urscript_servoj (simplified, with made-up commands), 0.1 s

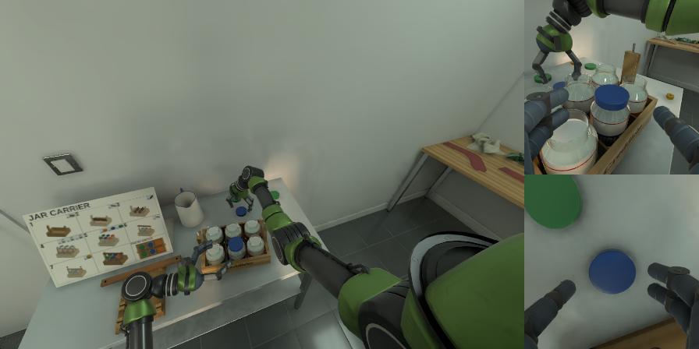R joints -2 42 52 35 -73 118, 741 -141 45, 0 0 -100, -50 -87 0, 74, tips 0 -46 146, 12 45 146, -12 45 147. L joints 2 -6 110 84 -104 20, 469 6 157, 49 -85 -21, -87 -50 1, 86, tips 0 52 145, 12 -51 146, -12 -51 147. Torso joints 634. Base. Head -20 41. Camera 114 -29 808, 71 -26 -66, -34 -94 0
right: servoj([-0.0300, 0.7335, 0.9100, 0.6084, -1.2821, 2.0557])
right: rq_move(106)
right: set_thumb([0.000, -0.046, 0.146])
right: set_index([0.012, 0.045, 0.146])
right: set_middle([-0.012, 0.045, 0.147])
left: servoj([0.0272, -0.1072, 1.9223, 1.4619, -1.8137, 0.3545])
left: rq_move(80)
left: set_thumb([0.000, 0.052, 0.145])
left: set_index([0.012, -0.051, 0.146])
left: set_middle([-0.012, -0.051, 0.147])
set_torso([0.634])
set_base([0.000, 0.000, 0.0000])
set_head([-0.3480, 0.7126])

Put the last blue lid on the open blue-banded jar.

right: servoj([-0.0302, 0.7362, 0.8470, 0.6194, -1.2309, 2.0174])
right: rq_move(118)
right: set_thumb([0.000, -0.043, 0.146])
right: set_index([0.012, 0.042, 0.146])
right: set_middle([-0.012, 0.042, 0.147])
set_base([0.000, 0.000, -0.0002])
